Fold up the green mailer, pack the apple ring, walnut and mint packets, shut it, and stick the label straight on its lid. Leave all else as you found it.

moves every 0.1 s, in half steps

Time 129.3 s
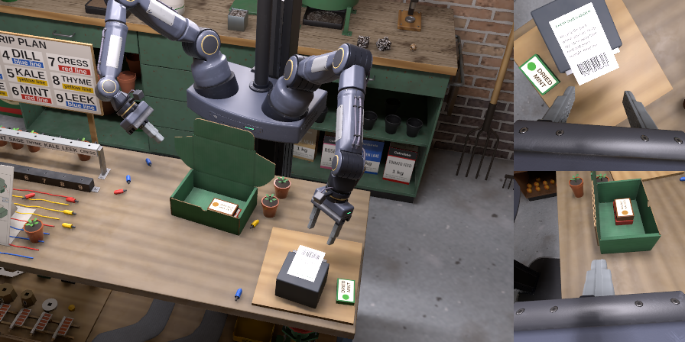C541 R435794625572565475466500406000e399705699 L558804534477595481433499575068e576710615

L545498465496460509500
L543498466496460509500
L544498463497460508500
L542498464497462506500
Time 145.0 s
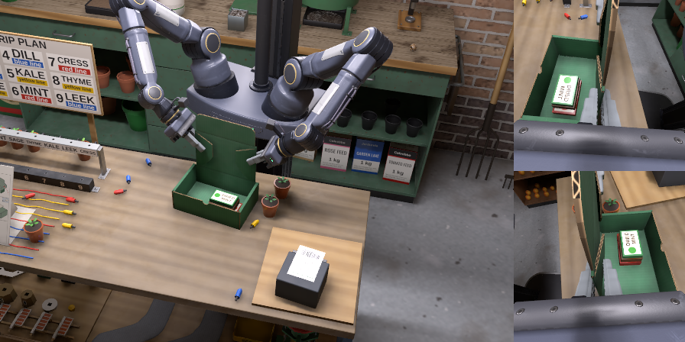C541 R470795618572565474466500406008e406704687 L506795604428564527535500594005e591705628

hold
hold
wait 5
R500500504500496500533
hold
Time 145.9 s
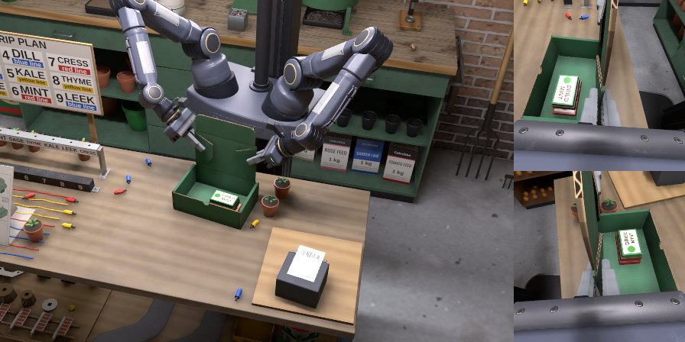C541 R470795618571565473464500407007e406704687 L506795605428564526534500594005e591705628

hold
hold
hold
hold
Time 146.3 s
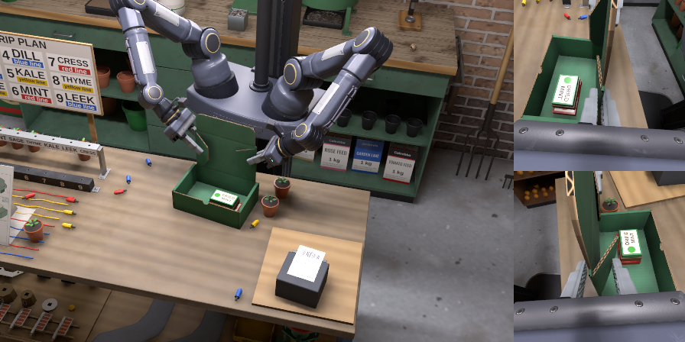C541 R470795618572565474465500406040e406704687 L506795605428564527535500594005e591705628

hold
hold
R479498507
R437498513
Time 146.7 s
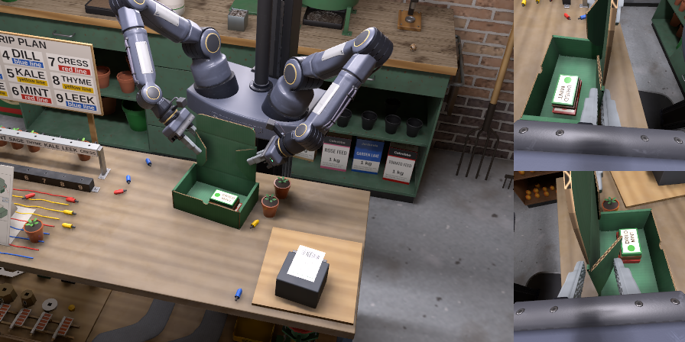C541 R467795619572565474466501406040e406704688 L506795605428564527535500594005e591705628

R411494524499500503510e486490539
R414488538498500505500e494478548
R442478544497502515500
R473466543493504526500
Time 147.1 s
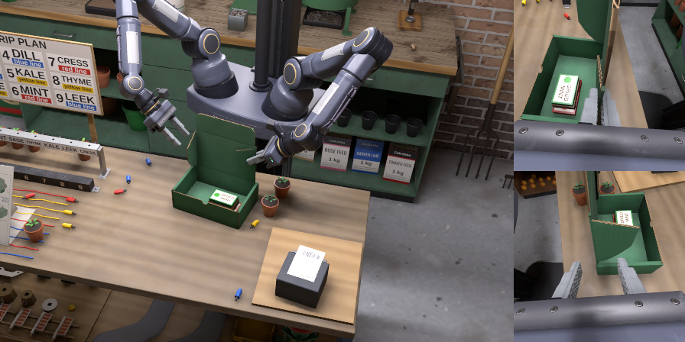C541 R451792626567569472465496406050e405699697 L505795605428564527535500594005e591705628

R502458538492506533500
R513454534493506538500
R519454528493506538500
R528456524493506538500
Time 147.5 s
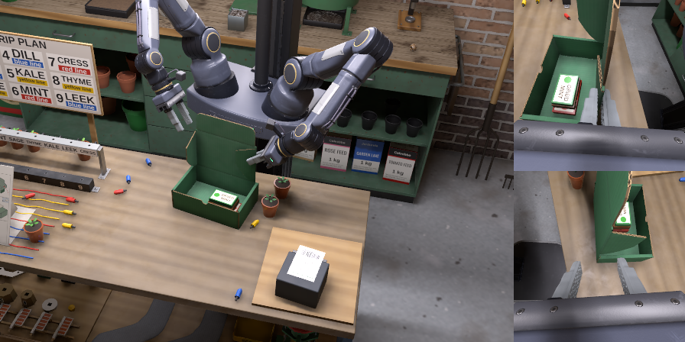C541 R454783632545582466464482409050e418686710 L506795605428564527535500594005e591705628

R536462517492508536500
R545466508492508536500
R549466504492506536500
R553468502493506535500
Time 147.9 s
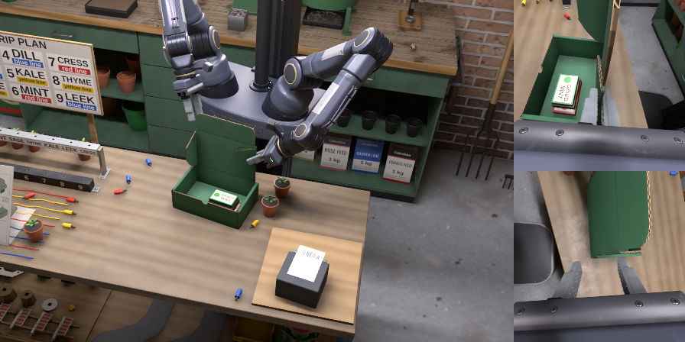C541 R464776634521589459466467412050e431678718 L506795605428564527535500594005e591705628

R556470496494506532500
R564472485493506526500
R573480471496504518500
R585490460497502508500
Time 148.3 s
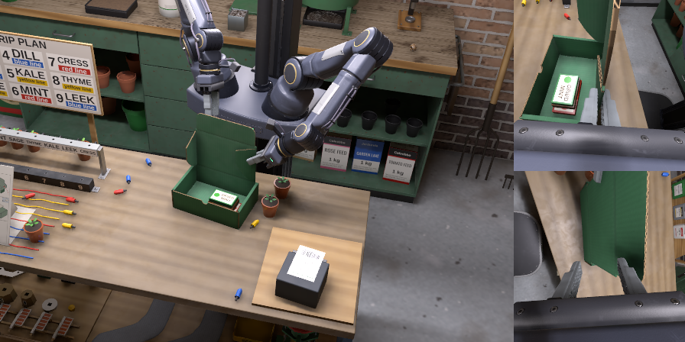C541 R477771629505589456470459414050e441676714 L506795605428564527535500594005e591705628

R568496453
R528500454
R492504455
R480512454
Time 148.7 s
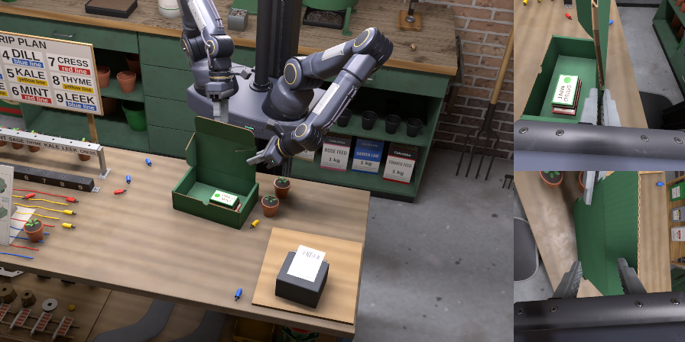C541 R483772619505589455469459414050e447677703 L505795604428564527534499594005e591705628

R478528448
R476546445
R482562457 L499498507
R491568482
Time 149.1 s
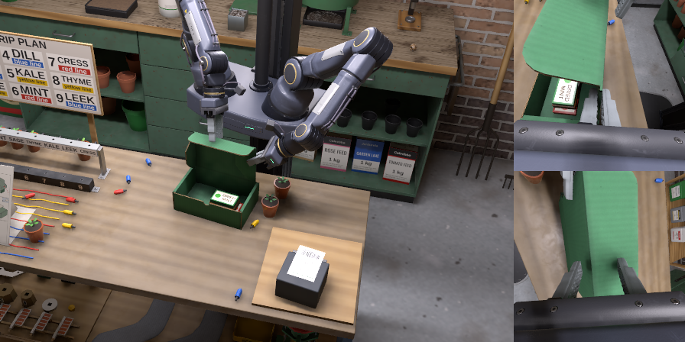C541 R479781609505589455470459414050e448680693 L506795604428564526533499594005e591705628

R497554504
hold
R498510505
hold
hold
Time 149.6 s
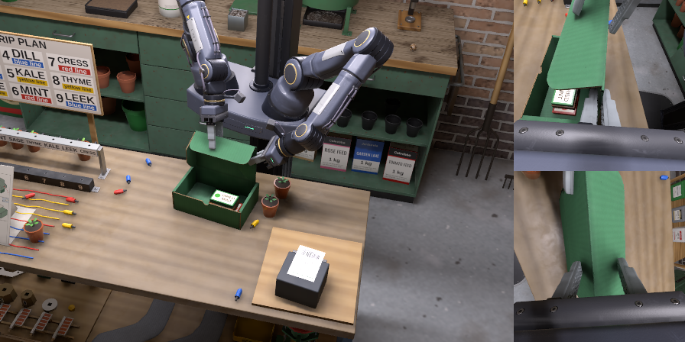C541 R479786610505589455470458414050e451682689 L506795604428564527535500594005e591705628

L497498504500502500535
hold
hold
hold
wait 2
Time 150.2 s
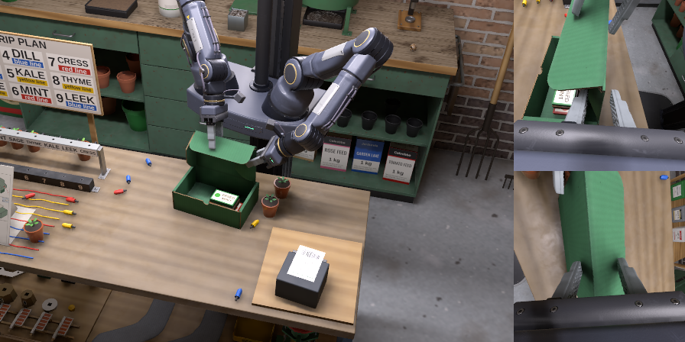C541 R479786610505589455469458414050e451682689 L505795604428564527535500594038e591705628

hold
hold
L520500492
L555500471500502500500
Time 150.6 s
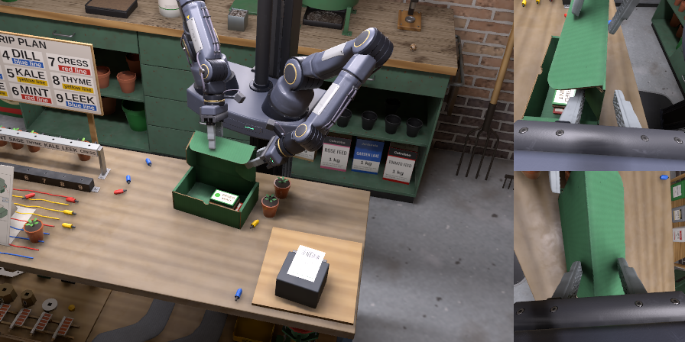C541 R479786610505589455470458414050e451682689 L507795604428564527535500594040e591705628

L581496460496500497490
L583490464487496493500
R494514489509502495500 L574486473480492488500
R485532463522502491500 L565480477474488484500
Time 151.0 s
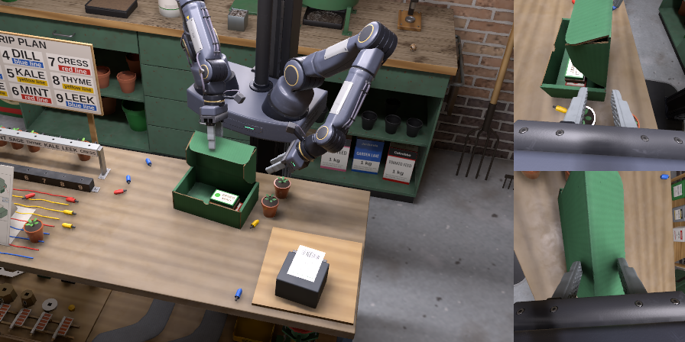C541 R479787609505590456469460414050e450682687 L523793596430569520533506594030e594702635

R476552440534502487500 L558480477470486482500
R475566439538500487500 L554480474468486483500
R479578450539500484500 L553480472467486481500
R486578469539500484500 L547482469470486482500
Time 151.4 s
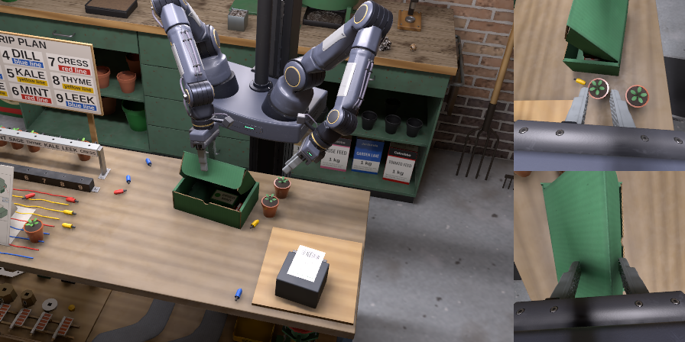C541 R474797596513597479465485407053e439698668 L535790590439579497525523594030e591691647

R492572484534500487496 L538488464470486482500
R494560489528500488500 L533492456468484483500
R494540488512500494524 L527498452468484483500
R491520482494500501500 L521500446468486483500
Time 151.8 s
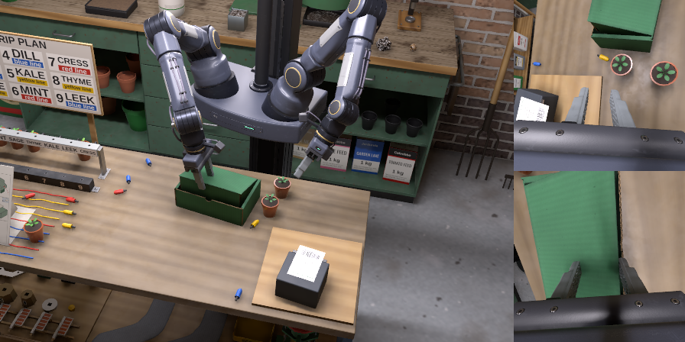C541 R473808592521598499465507407052e437712657 L542788581451583473519540590030e587687653

R490506480483500507500 L515504443470486482500
L513504439467484481500
L513502439468484483500
L512502437467486481500
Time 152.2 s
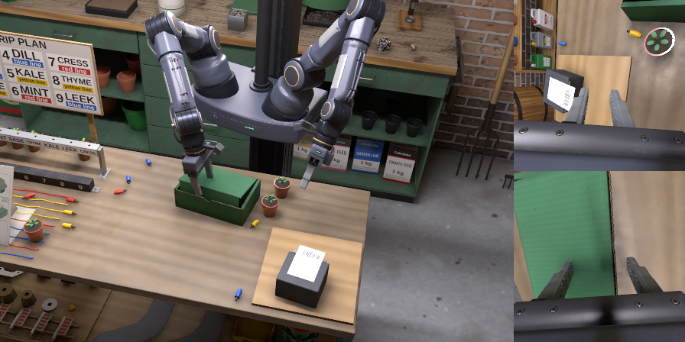C541 R472809589518598493465500406076e437712657 L546790568465580451516557581030e586688649

R498508501496500500500 L512502437470486482500
R496522497494500501500 L511500438468486483500
R496530497492500502500 L513498439468484483500
R497530499493498504500 L515498438467484481500
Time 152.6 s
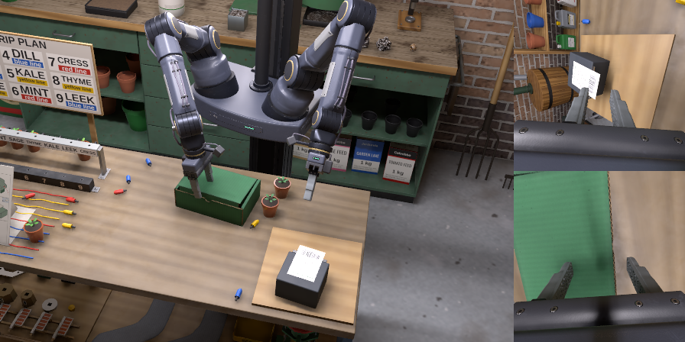C541 R471813589518598489465496407076e437713656 L548790555480571432517571569030e577688641

R498520501 L514502441467484481500
L513514443470486482500
L509538452477488487500
L505572461487494493500
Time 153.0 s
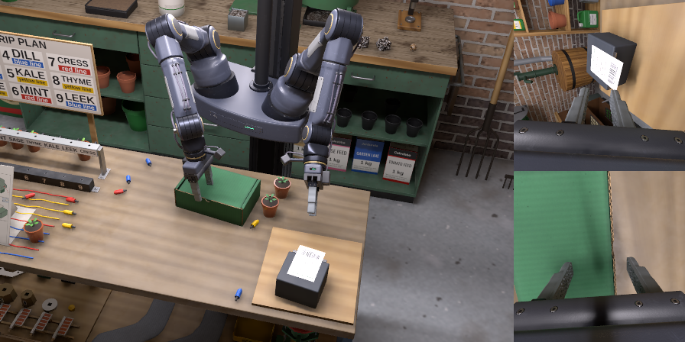C541 R472815589517598488465495406076e438713656 L551794543495557418520581555030e568693629

R498492501498498501460 L502572474496498497500
R497472499498494501460 L501544488
R497460499497484504460
R498466501499472503500
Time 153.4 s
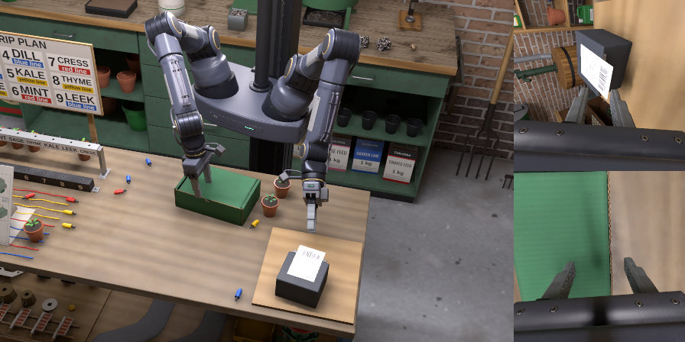C541 R471811588516598488470494405062e437711657 L551803539496556417520582554030e567700620

R501480497500464504473
R499486494500460504500
R500486496500460504500
R499486498503462505500
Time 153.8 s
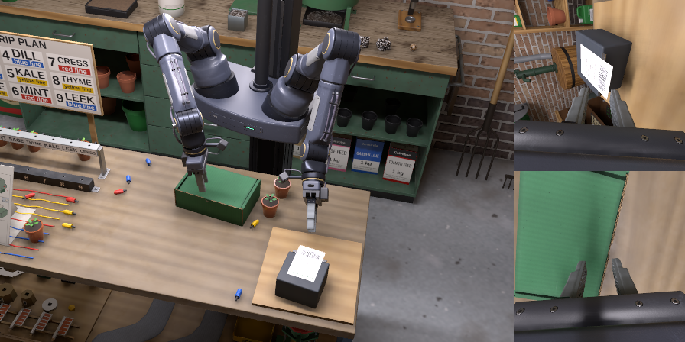C541 R471807587516598493497494400035e436714656 L551803539496556417520582554030e567700620

R499486498501462506500
R498486496500462504500
R500486496500462504500
R498486496500462504500
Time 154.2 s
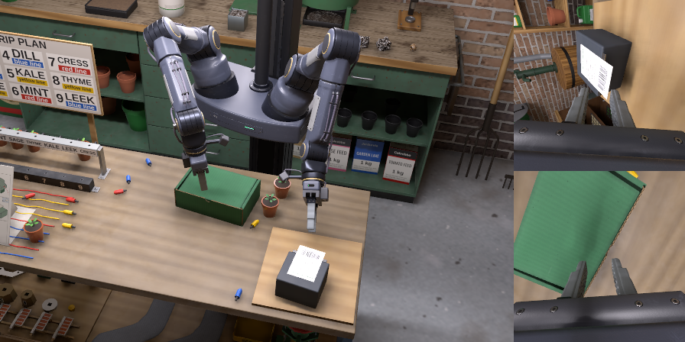C541 R471805586513599498524495403035e437716654 L551803539496556417520582554030e567700620

R500486496500460504500
R498484496500460504500
R498486496501462506500
R500484496501462506500
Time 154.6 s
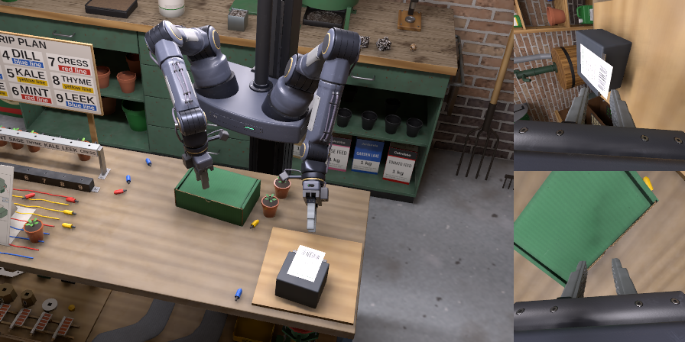C541 R471802584510600502551497414035e438718653 L551803539496556417520582554030e567700620

R501486497502462504500
R498486496500460504500
R498486496500462504500
R500486496500462504500
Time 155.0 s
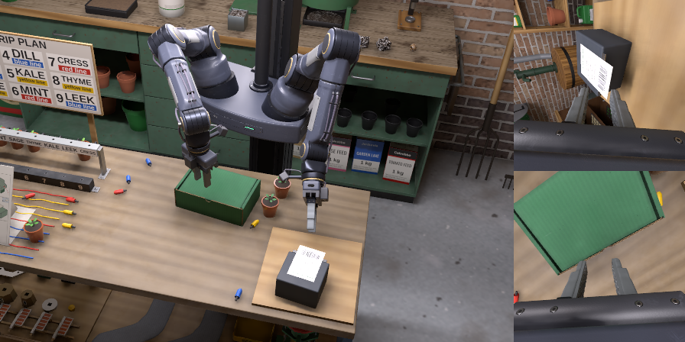C541 R471799583505600505573499431035e441720651 L551803539496556417520582554030e567700620

R499488498500470504500
hold
R499498503500496500500
hold
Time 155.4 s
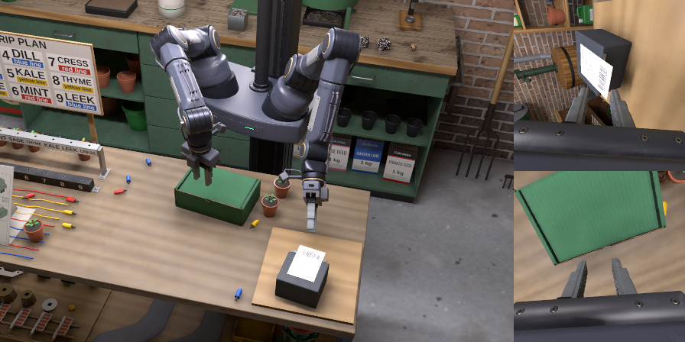C541 R471798582503600506581501442035e442721650 L551803539496556417520582554030e567700620

R499498503500500500500
hold
R499498503
L497498504
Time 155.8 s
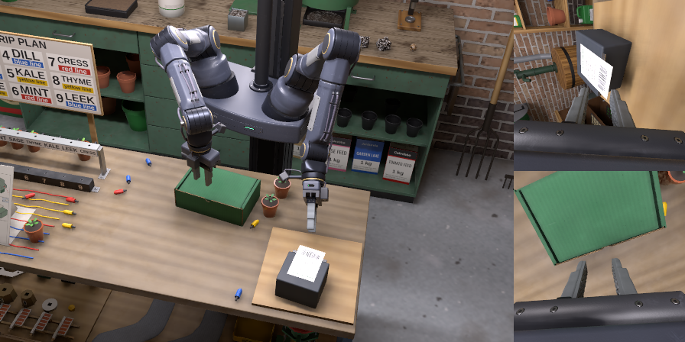C541 R471798582503600506581501442035e442721650 L551803539496556417520582554030e567700620

hold
hold
hold
L499514489
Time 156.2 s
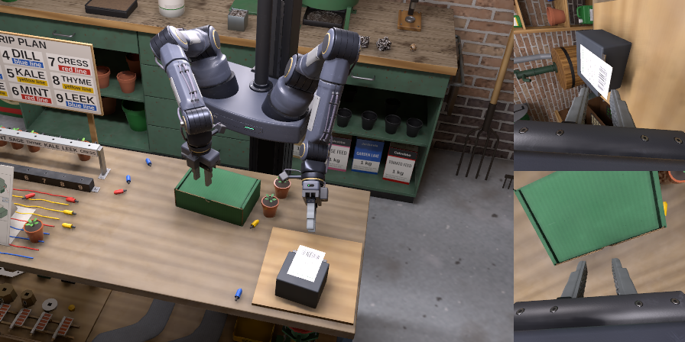C541 R471798582503600506581501442035e442721650 L551804539496556417520582554030e567700620

L499532476
L499540467
L499534467e503542467
L498526470e504536473
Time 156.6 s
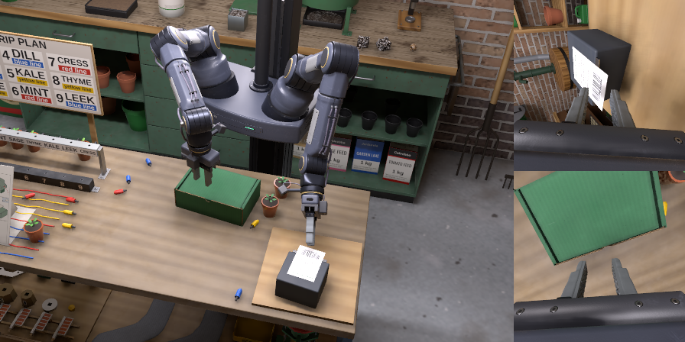C541 R471798582503600506581501442035e442721650 L550811532497556417520582554030e566707613

L500518473500500500470e501528479
L499502485e495512491
L498486496e496496502
L499478503e497488508
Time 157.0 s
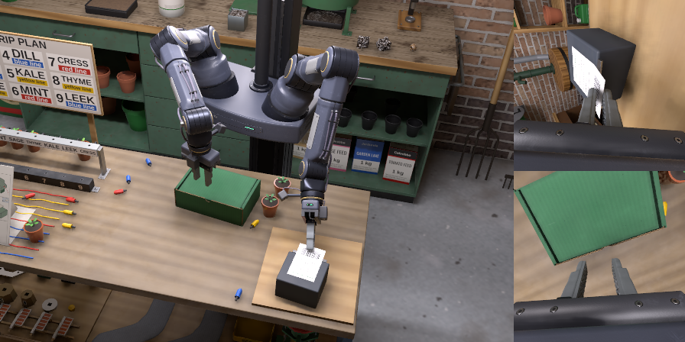C541 R471798582503600506581501442035e442721650 L550811529496556417520582554004e566710612

L499480503e499490507
Le498498501
hold
hold
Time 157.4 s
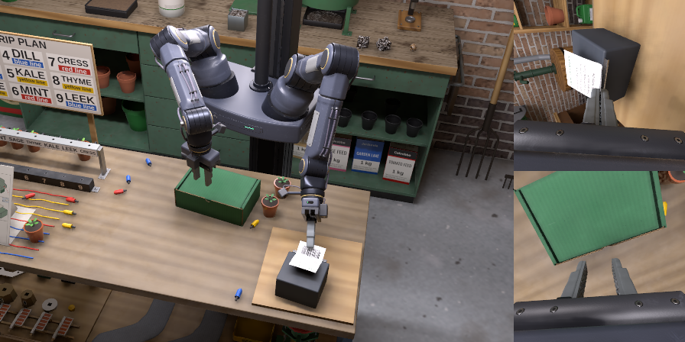C541 R471798582503600506581501442035e442721650 L550810529496556417520582554000e566708613

hold
L497476499
L495450498500500500500
L486422507
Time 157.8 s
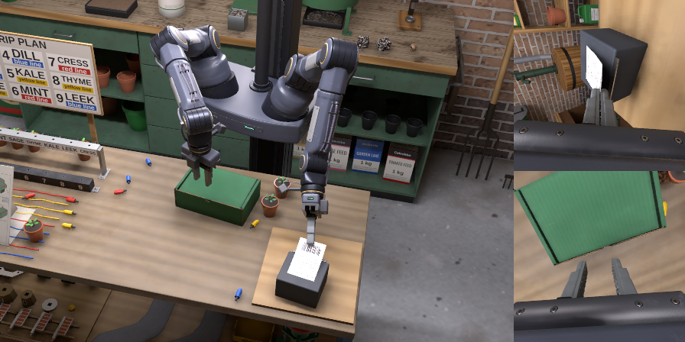C541 R471798582503600506581501442035e442721650 L550804528496556417520582554000e566705615

L477418525
L462442556498500501500
L449474580
L440492597496500500500
